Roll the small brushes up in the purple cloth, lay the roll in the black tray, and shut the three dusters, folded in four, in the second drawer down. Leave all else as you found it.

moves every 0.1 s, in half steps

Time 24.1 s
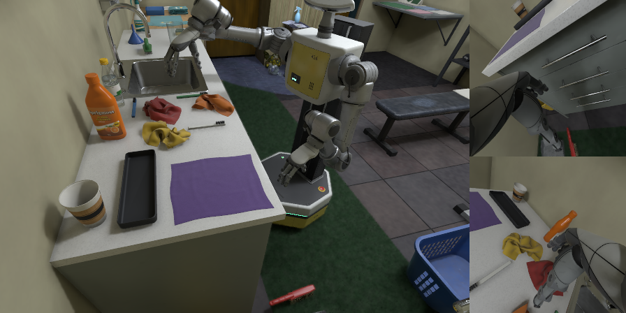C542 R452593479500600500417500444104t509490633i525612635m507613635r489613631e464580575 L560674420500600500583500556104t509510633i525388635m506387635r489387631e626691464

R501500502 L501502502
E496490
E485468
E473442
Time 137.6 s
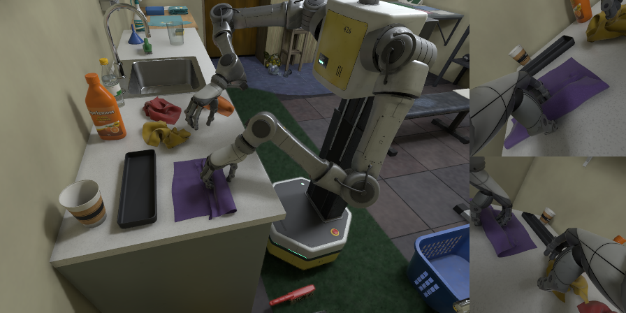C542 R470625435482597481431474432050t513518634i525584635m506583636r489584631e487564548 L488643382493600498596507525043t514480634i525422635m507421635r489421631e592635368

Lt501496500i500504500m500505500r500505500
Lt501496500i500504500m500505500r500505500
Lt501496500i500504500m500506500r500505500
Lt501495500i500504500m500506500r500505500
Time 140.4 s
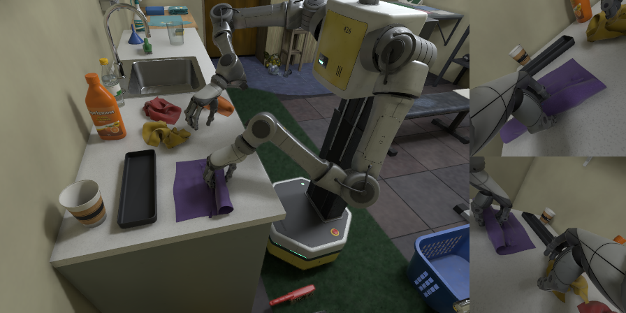C542 R470625435482597481431474432050t513518634i525584635m506583636r489584631e487564548 L488643382493600498596507525018t515471633i525439635m506434635r489432630e592635368

Lt500491499i499507498
Lt500491498m500503499
Lt501490498i498508498m500504499
Lt501490498
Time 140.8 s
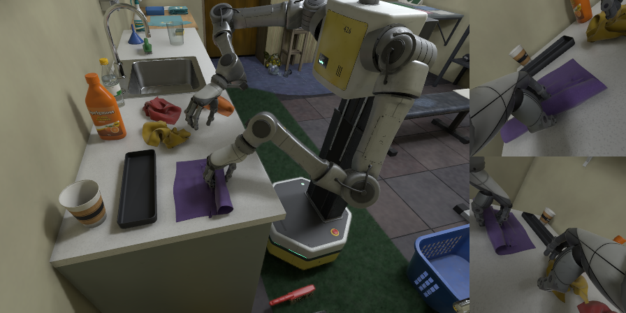C542 R470625435482597481431474432050t513518634i525584635m506583636r489584631e487564548 L488643382493600498596508525017t515471634i525439636m506435635r489432630e592635368

Lt501490498
Lt501489497i499509497m500504499
Lt501489497
Lt501489497
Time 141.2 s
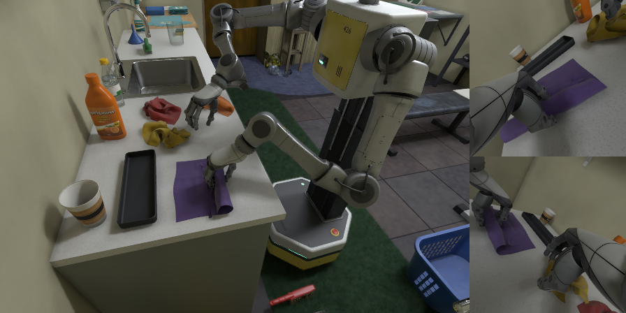C542 R470625435482597481431474432050t513518634i525584635m506583636r489584631e487564548 L488643382493600498596508525015t515470633i525441636m506437635r489432630e592635368

Lt501489498
Lt501489498
Lt501490498
Lt501490498m500503500
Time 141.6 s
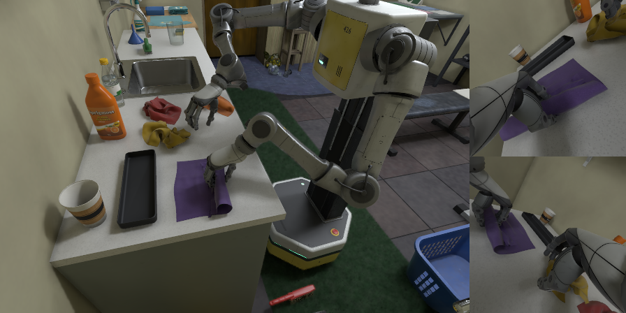C542 R470625435482597481431474432050t513518634i525584635m506583636r489584631e487564548 L488643382493600498596507525013t515469634i525442635m506438634r489432630e592635368

Lt501490498
Lt501489498i498507498
Lt501489498i498508498
Lt501489497
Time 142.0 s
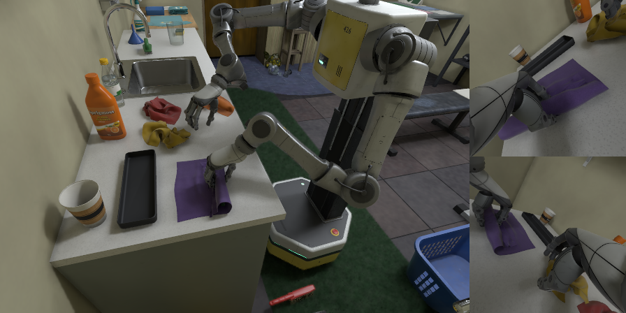C542 R470625435482597481431474432050t513518634i525584635m506583636r489584631e487564548 L488643382493600498596508525013t515469634i525441636m507439635r489432630e592635368

Lt501488497i499509497m500503499
Lt501488497
Lt501488497
hold
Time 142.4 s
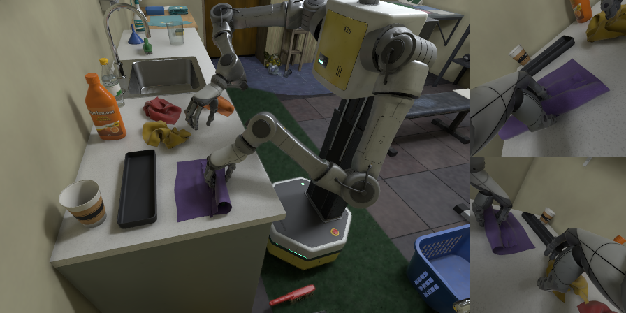C542 R470625435482597481431474432050t513518634i525584635m506583636r489584631e487564548 L488643382493600498596508525013t515470634i525442636m507439635r489432630e592635368

hold
hold
hold
hold
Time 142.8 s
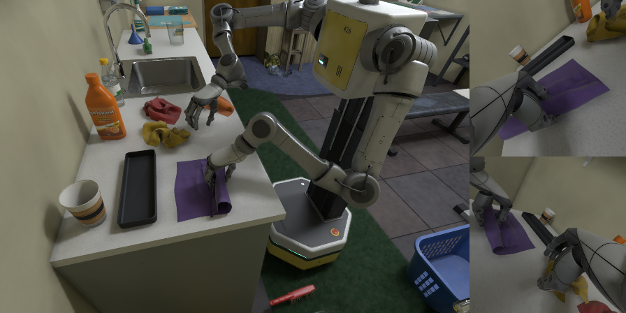C542 R470625435482597481431474432050t513518634i525584635m506583636r489584631e487564548 L488643382493600498596508525013t515470634i525442636m507439635r489432630e592635368

hold
hold
hold
hold
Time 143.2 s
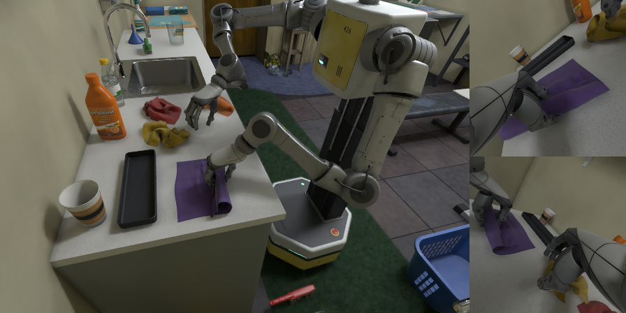C542 R470625435482597481431474432050t513518634i525584635m506583636r489584631e487564548 L488643382493600498596508525013t515470634i525442636m507439635r489432630e592635368

Lt501488497
Lt501488497
Lt501488497
Lt501488497
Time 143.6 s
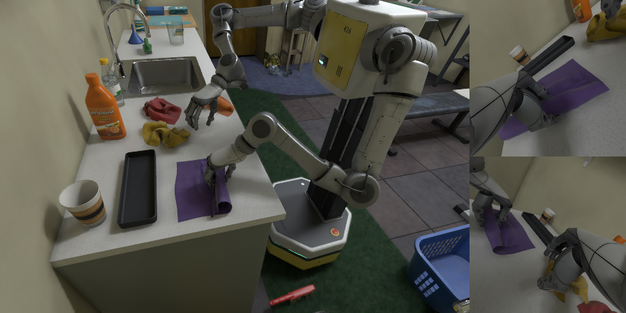C542 R470625435482597481431474432050t513518634i525584635m506583636r489584631e487564548 L488643382493600498596508525013t515470634i525442636m507439635r489432630e592635368

Lt501488497
Lt501488497
Lt501488497
Lt501488497
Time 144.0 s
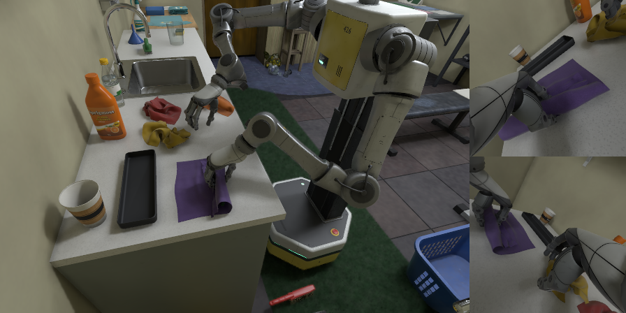C542 R470625435482597481431474432050t513518634i525584635m506583636r489584631e487564548 L488643382493600498596508525013t515470634i525442636m507439635r489432630e592635368

Lt501488497
Lt501488497
Lt501488497
Lt501488497
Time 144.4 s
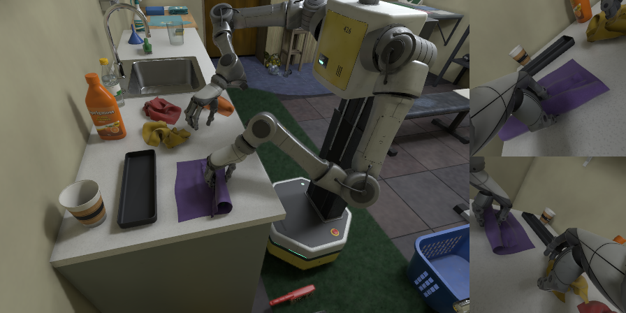C542 R470625435482597481431474432050t513518634i525584635m506583636r489584631e487564548 L488643382493600498596508525012t515470634i525442636m507439635r489432630e592635368

Lt501488497
Lt501488497
Lt501488497
Lt501488497
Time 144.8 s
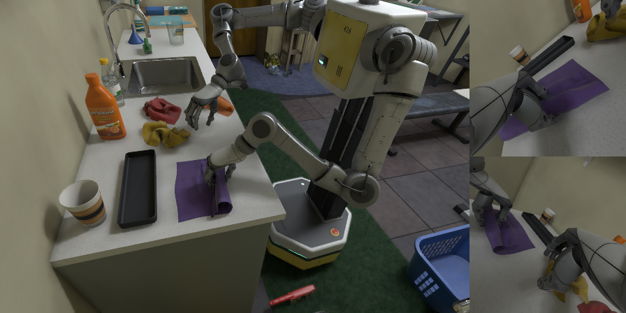C542 R470625435482597481431474432050t513518634i525584635m506583636r489584631e487564548 L488643382493600498596508525012t515470634i525442636m507439635r489432630e592635368

Lt501488497
Lt501488497
Lt501488497
Lt501488497
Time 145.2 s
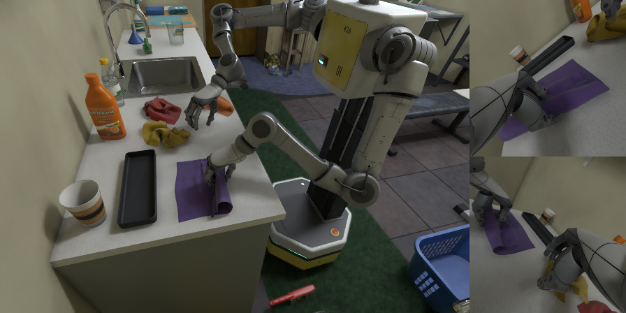C542 R470625435482597481431474432050t513518634i525584635m506583636r489584631e487564548 L488643382493600498596508525012t515470634i525442636m507439635r489432630e592635368

Lt501488497
Lt501488497
Lt501488497
Lt501488497
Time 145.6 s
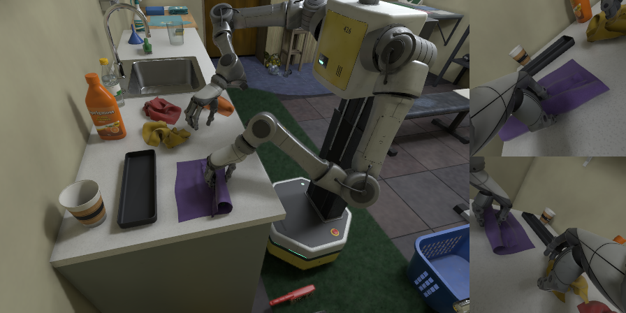C542 R470625435482597481431474432050t513518634i525584635m506583636r489584631e487564548 L488643382493600498596508525012t515469634i525442636m507439635r489432630e592635368

Lt501488497
Lt501488497
Lt501488497
Lt501488497
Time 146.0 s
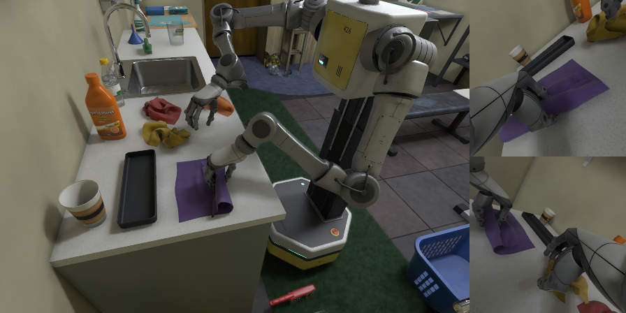C542 R470625435482597481431474432050t513518634i525584635m506583636r489584631e487564548 L488643382493600498596508525012t515469634i525442636m507439635r489432630e592635368

Lt501488497
Lt501488497
Lt501488497
Lt501488497
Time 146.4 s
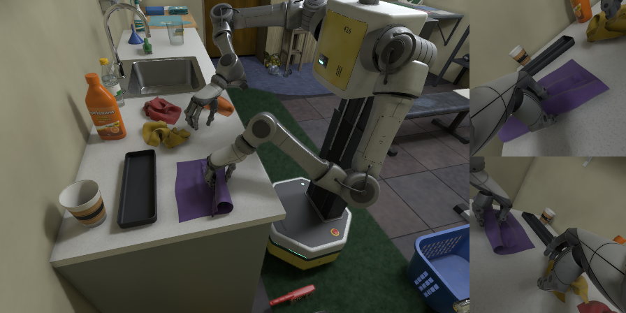C542 R470625435482597481431474432050t513518634i525584635m506583636r489584631e487564548 L488643382493600498596508525012t515469634i525442636m507439635r489432630e592635368

Lt501488497
Lt501488497
Lt501488497
Lt501488497
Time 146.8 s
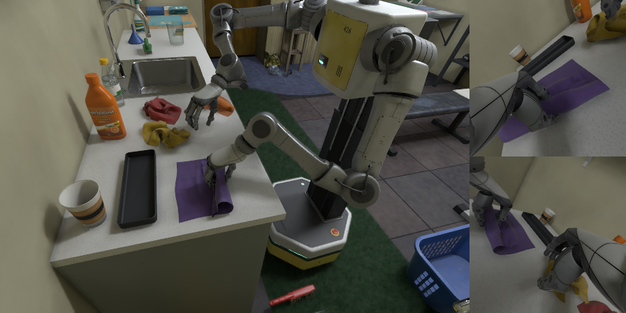C542 R470625435482597481431474432050t513518634i525584635m506583636r489584631e487564548 L488643382493600498596508525012t515469634i525442636m507440635r489432630e592635368

Lt501488497
Lt501488497
Lt501488497
Lt501488497
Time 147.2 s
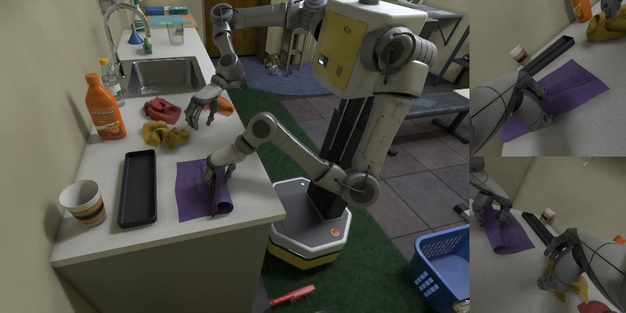C542 R470625435482597481431474432050t513518634i525584635m506583636r489584631e487564548 L488643382493600498596508525012t515469634i525442636m507440635r489432630e592635368

Lt501488497
Lt501488497
Lt501488497
Lt501488497
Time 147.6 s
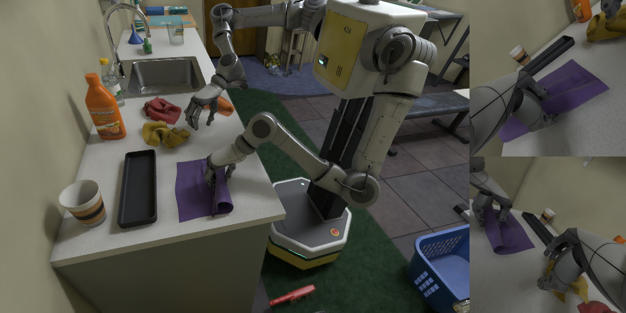C542 R470625435482597481431474432050t513518634i525584635m506583636r489584631e487564548 L488643382493600498596508525012t515469634i525442636m507440635r489432630e592635368

Lt501488497
Lt501488497
Lt501488497
Lt501488497
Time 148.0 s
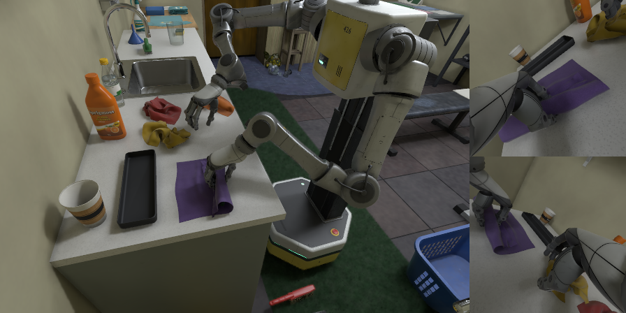C542 R470625435482597481431474432050t513518634i525584635m506583636r489584631e487564548 L488643382493600498596508525012t515469634i525442636m507440635r489432630e592635368

Lt501488497
Lt501488497
Lt501488497
Lt501488497
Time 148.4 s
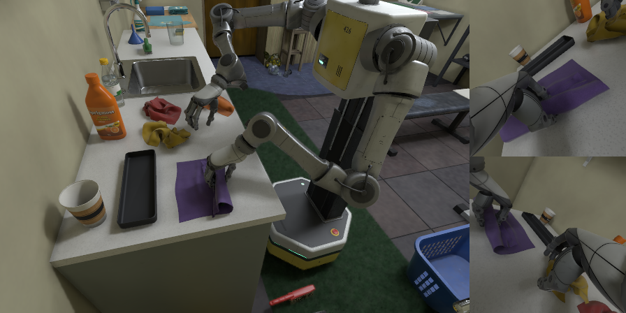C542 R470625435482597481431474432050t513518634i525584635m506583636r489584631e487564548 L488643382493600498596508525012t515469634i525442636m507440635r489432630e592635368

Lt501488497
Lt501488497
Lt501488497
L502502502500500498500t501488497
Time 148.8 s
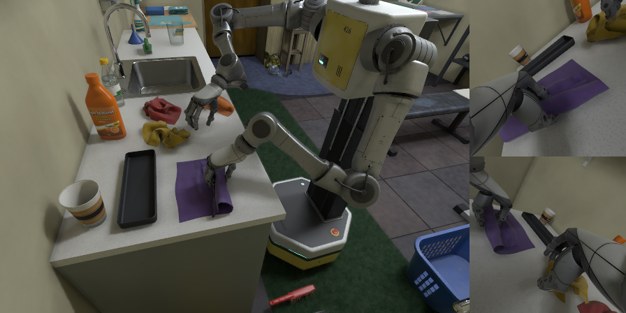C542 R470625435482597481431474432050t513518634i525584635m506583636r489584631e487564548 L488643382493600498596508525012t515469634i525442636m507440635r489432630e592635368

L502500500502500492500t501488497
L500498500505500485500t501488497
L500496500506498479500t501488497
L500496500507498475500t501488497
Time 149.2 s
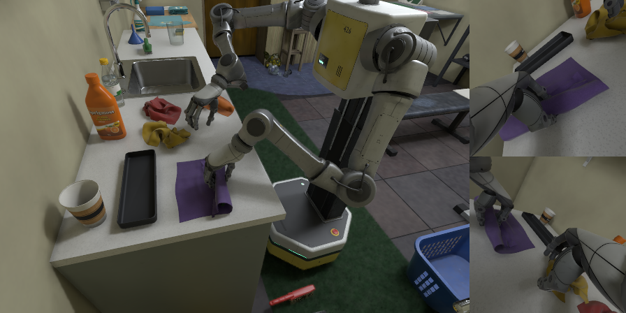C542 R470625435482597481431474432050t513518634i525584635m506583636r489584631e487564548 L488642382502600501597498526012t515469634i525442636m507440635r489432630e587633367

L498494500507500473500t501488497
L498494500507500473500t501488497
L500492502507500473500t501488497
L500492502507500473500t501488497e448466494
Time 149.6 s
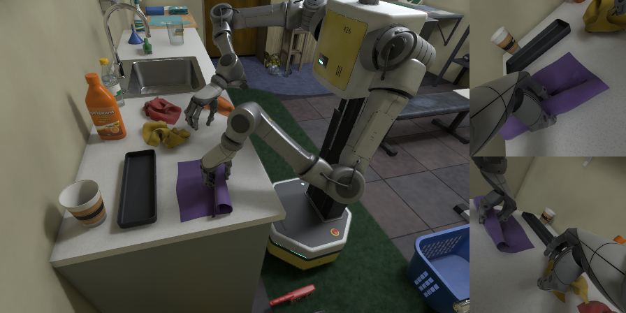C542 R470625434482597481431474432050t513518634i525584635m506583636r489584631e487564548 L488641382522597506594477525012t515469634i525442636m507440635r489432630e577628367

L500494502507500473500t501488497e451458480
L500494500507500473500t501488497e454450473
L500494500507500473500t501488497e457448471
L498492500507500473500t501488497e456448475
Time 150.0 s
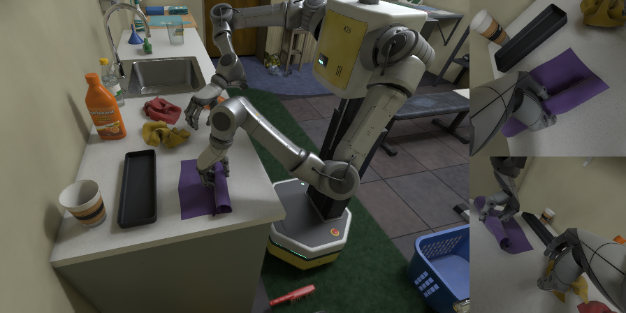C542 R470625434482597481431474432050t513518634i525584635m506583636r489584631e487564548 L489640382541591511588458523012t515469634i525442636m507440635r489432630e569620362

L500494500507500473500t501488497e457448478
L500494502507500473500t501488497e459446480
L500496500507500475500t501488497e460448484
L500496500507500475500t501488497e461450489
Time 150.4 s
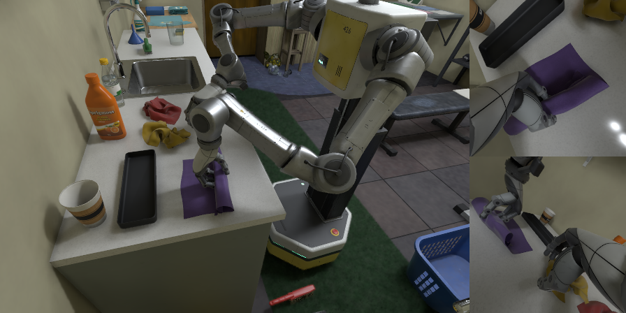C542 R470625435482597481431474432050t513518634i525584635m506583636r489584631e487564548 L489638383558580515577440521012t515469634i525442636m507440635r489432630e561610358

L500496500507500475500t501488497e461448490
L498496500507500475500t501488497e460448494
L500498500507500473500t501488497e459450500
L500500500507500473500t501488497e460454505
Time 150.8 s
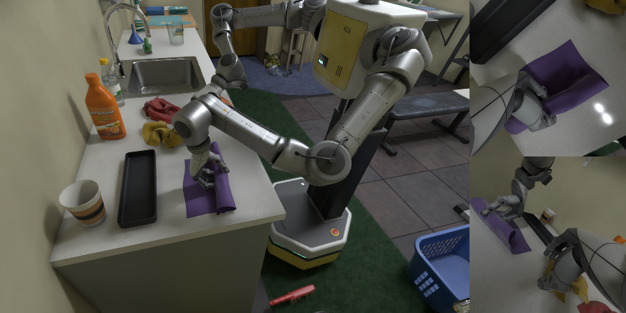C542 R470625435482597481431474432050t513518634i525584635m506583636r489584631e487564548 L489637382573566519564425517012t515469634i525442636m507440635r489432630e554600357

L500500500507500475500t501488497e460456509
L500502502507500475500t501488497e459454512
L500502502507500475500t501488497e456450516
L502502500507500477500t501488497e460454517
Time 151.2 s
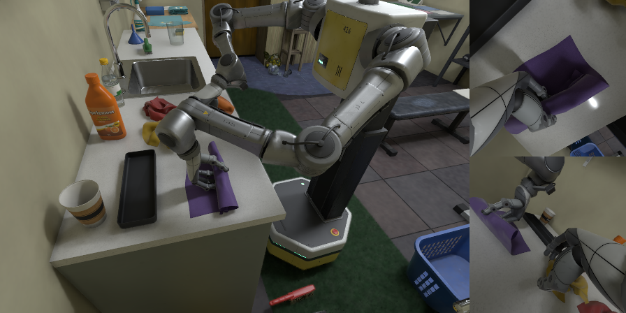C542 R470625434482597481431474432050t513518634i525584635m506583636r489584631e487564548 L489637383584549522548413512012t515469634i525442636m507440635r489432630e547591358

L502500500505500483500t501488497e466462516
L502500500502500488500t501488497
Lt501488497
Lt501488497
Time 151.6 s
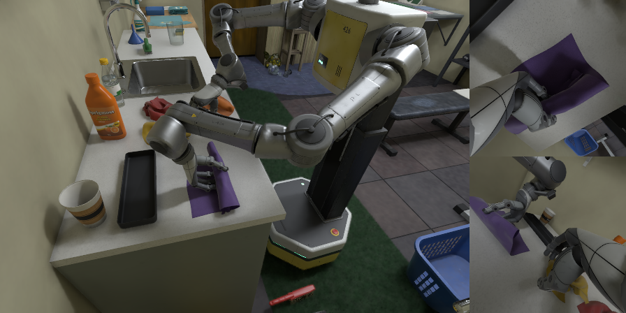C542 R470625435482597481431474432050t513518634i525584635m506583636r489584631e487564548 L489637382589540523539408510012t515469634i525442636m507440635r489432630e542587361

Lt501488497
Lt501488497
L502500502t501488497
Lt501488497
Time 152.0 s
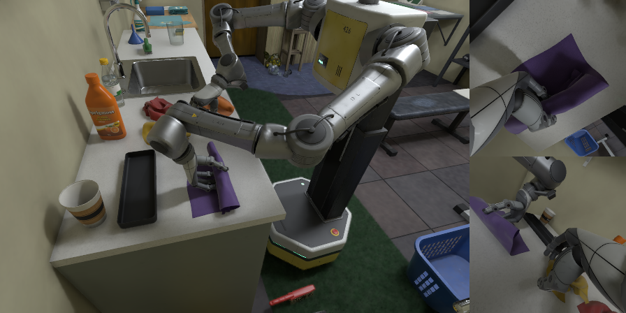C542 R470625435482597481431474432050t513518634i525584635m506583636r489584631e487564548 L490637382589540523539408510012t515469634i525442636m507440635r489432630e543587360

Lt501488497
Lt501488497
Lt501488497
Lt501488497
